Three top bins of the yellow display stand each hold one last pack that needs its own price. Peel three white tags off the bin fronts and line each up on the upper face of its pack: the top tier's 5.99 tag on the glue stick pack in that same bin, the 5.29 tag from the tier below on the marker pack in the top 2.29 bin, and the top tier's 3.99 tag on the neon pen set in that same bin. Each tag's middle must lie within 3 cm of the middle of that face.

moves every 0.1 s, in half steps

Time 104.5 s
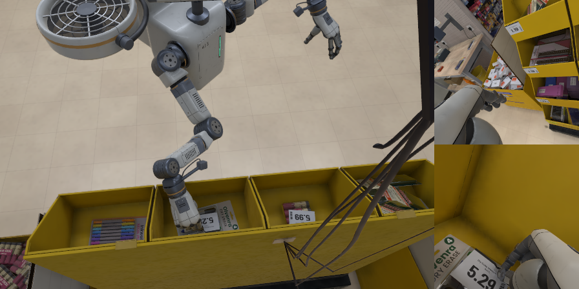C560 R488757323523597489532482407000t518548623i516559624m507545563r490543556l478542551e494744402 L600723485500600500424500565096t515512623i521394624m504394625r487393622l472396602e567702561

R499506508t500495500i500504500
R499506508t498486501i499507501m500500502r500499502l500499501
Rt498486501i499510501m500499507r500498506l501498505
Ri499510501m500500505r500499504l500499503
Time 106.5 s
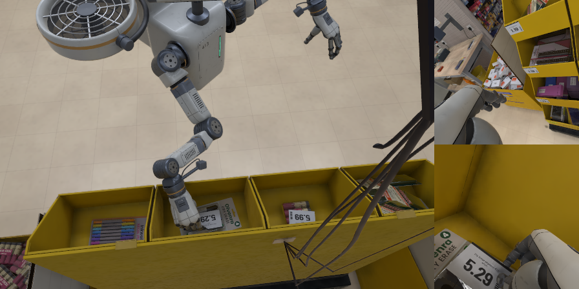C560 R487760324523597490532483407000t515541623i516563625m506544566r490542558l478541553e494746404 L600723485500600500424500565096t515512623i521394624m504394625r487393622l472396602e567702561

hold
Rt500483501i499508501m500500503r500499503l500499503
R500502500t500478501i499515501
R500502498i499515501
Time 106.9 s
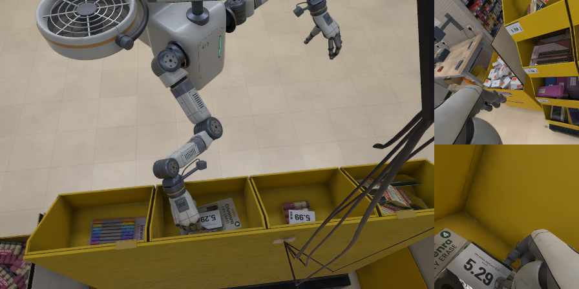C560 R487760324523597490532483407008t516533623i515567625m506544568r490541561l478540556e494746404 L600723485500600500424500565096t515512623i521394624m504394625r487393622l472396602e567702561

R503502496t500485501i500512500m500498504r500500502l500500502
R503502494t499485501i500509500m500498504r500500502
R503502492t499485502m500500504r500500502l501500502
R501504494t499488501i500497500r500500502
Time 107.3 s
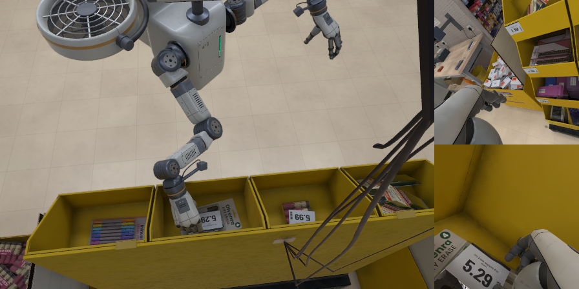C560 R488760323523597490532483407023t516523623i515579625m506542573r490541563l478540558e494745403 L600723485500600500424500565096t515512623i521394624m504394625r487393622l472396602e567702561

R501504494t499490501i500494500r500500502
R501502496t498491501l500499501
R500496498r500499501
R500488500i500499500
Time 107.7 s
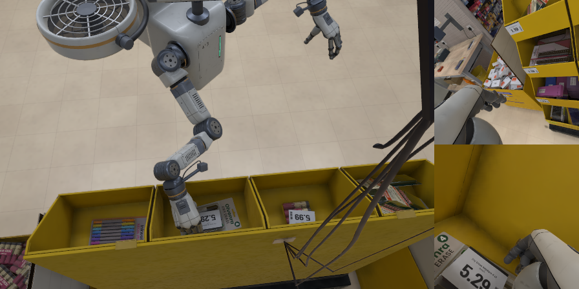C560 R488759322522597490533483407028t515515625i515574625m506543574r490540565l478539559e494745402 L600723485500600500424500565096t515512623i521394624m504394625r487393622l472396602e567702561

R500478500t499499500r500500501
R500474500t501506500l501500500
R500484500t501507500
Rt501506500
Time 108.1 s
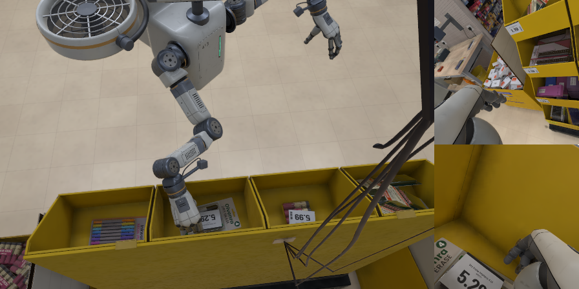C560 R488755322523597490532483407026t515518625i515573625m506543574r490540566l479539559e494743401 L600723485500600500424500565096t515512623i521394624m504394625r487393622l472396602e567702561

hold
hold
R496478514496498499500t500501500
R490456527490496496500t500506499i500494499m500500499r500500499l500500499
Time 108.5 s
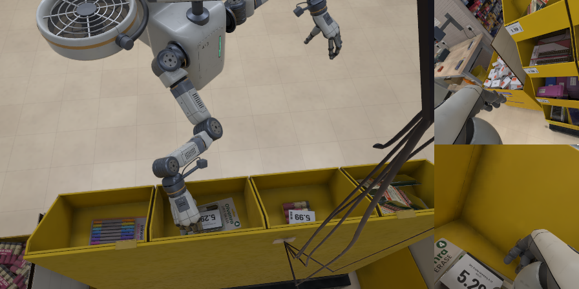C560 R488753323523597489533482407023t515520625i515573625m506543574r490540566l479539559e494743401 L600723485500600500424500565096t515512623i521394624m504394625r487393622l472396602e567702561

R486440538485496495500t500502500i500498500m500500501r500499500l500500501
R481432545483496493500t500506499i500495500m500501500r500500499l500500499
R470428550481494491500t500499500i500501501m500500501r500500501l500500501
R462432549481494491500t500498500e499482484
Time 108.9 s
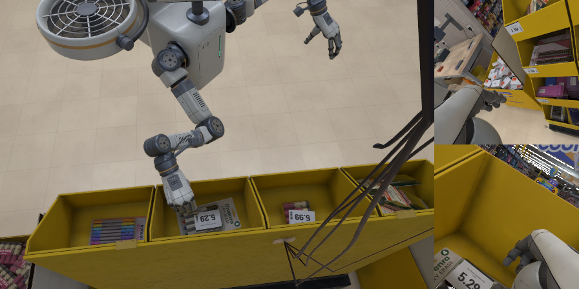C560 R484741331527594479534470411016t515525624i515569625m507544574r490540566l479539559e495742401 L600723485500600500424500565096t515512623i521394624m504394625r487393622l472396602e567702561

R464452537485496492500i500502500
R472476520493498495500
R478486513494498497500
R472488508492500497500r500500499e463522490
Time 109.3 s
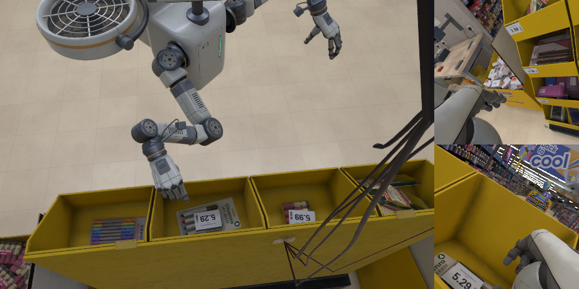C560 R477731338532590470535459416020t515522624i515571625m507543574r490540567l478539560e494739398 L600723485500600500424500565096t515512623i521394624m504394625r487393622l472396602e567702561

R470486507493500495500e399572496
R477488515497498495500e386576502
R481490517497496495500e427540502
R458488522489496492500e447518500
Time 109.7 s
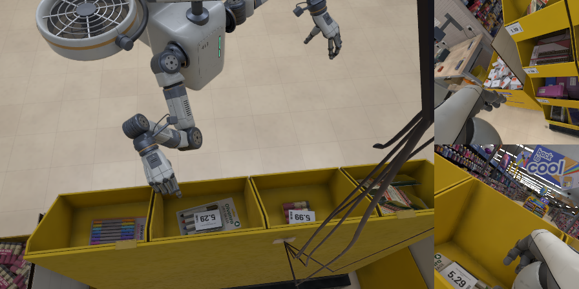C560 R472729340535587466534454418020t515522624i515571625m507543574r490540566l478539560e476751398 L600723485500600500424500565096t515512623i521394624m504394625r487393622l472396602e567702561

R426486533484498489500e429522503
R407494538480500487500e421530516
R403506539476502486500e426538533
R412520541476506488500e443544554
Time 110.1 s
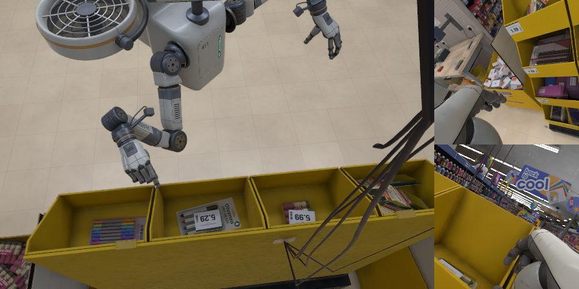C560 R454727348543578454529440426020t515522624i515571625m507543574r490540566l478539560e460757401 L600723485500600500424500565096t515512623i521394624m504394625r487393622l472396602e567702561

R418534545474510488500e460550575
R428546545473512490500e486550585
R438554543475516490500e511542581
R456552531479516493500
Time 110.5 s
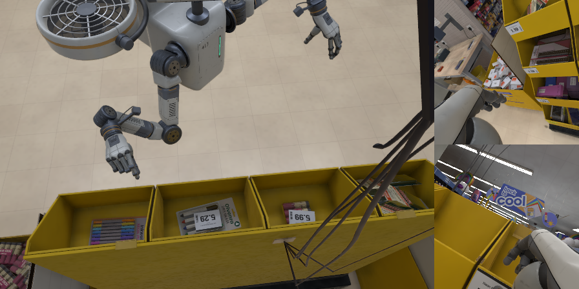C560 R437736357544563435517424437020t515522624i515571625m507543574r490540566l478539560e456768418 L600723485500600500424500565096t515512623i521394624m504394625r487393622l472396602e567702561

R468550521483514493500
R478546513487512494500
R483538505488510496500
R492522501494506499500
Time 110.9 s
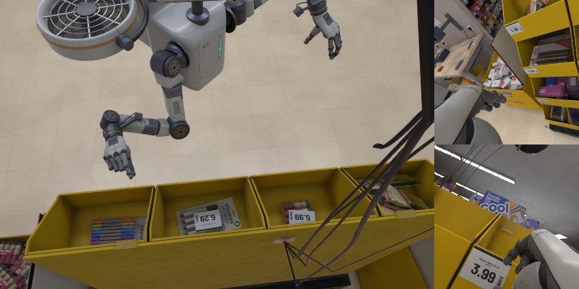C560 R431745360539553425508416446020t515522624i515571625m507543574r490540566l478539560e464770424 L600723485500600500424500565096t515512623i521394624m504394625r487393622l472396602e567702561

hold
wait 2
R500500500
hold
R500498498
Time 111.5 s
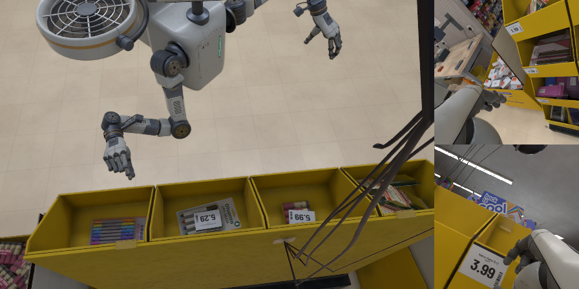C560 R431746360539552424507416446020t515522624i515571625m507543574r490540566l478539560e464770425 L600723485500600500424500565096t515512623i521394624m504394625r487393622l472396602e567702561

R501496494
R502494490
R504494490
R501494492
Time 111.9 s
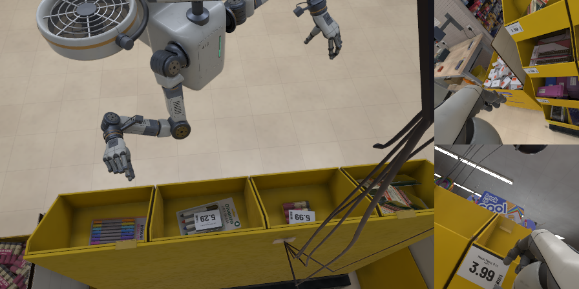C560 R431745358539553424507416446020t515522624i515571625m507543574r490540566l478539560e464769424 L600723485500600500424500565096t515512623i521394624m504394625r487393622l472396602e567702561

R501494492
R502496490
R502496490
R501496492
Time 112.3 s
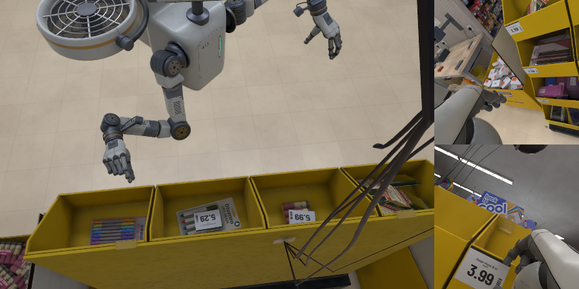C560 R432744356539552424507416446020t515522624i515571625m507543574r490540566l478539560e464769422 L600723485500600500424500565096t515512623i521394624m504394625r487393622l472396602e567702561

R501498492
R501500492
R501500492
R499500492
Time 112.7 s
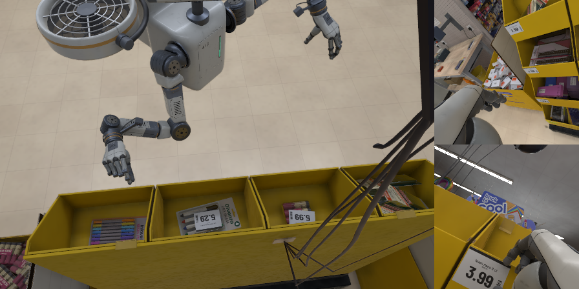C560 R432744354539552424507416446020t515522624i515571625m507543574r490540566l478539560e464769422 L600723485500600500424500565096t515512623i521394624m504394625r487393622l472396602e567702561

R499502492
R500502490
R502500490
R501500492
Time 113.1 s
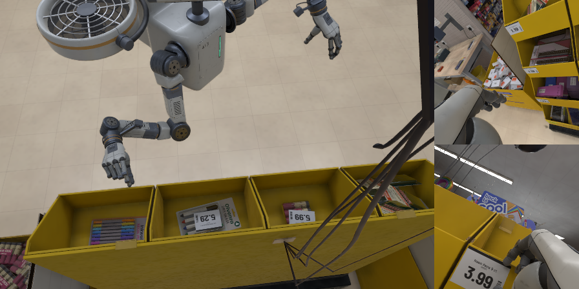C560 R432744352539552424507416446019t515522624i515570625m507543574r490540566l478539560e464769421 L600723485500600500424500565096t515512623i521394624m504394625r487393622l472396602e567702561

R500500500
R500502502
Ri499502500
hold
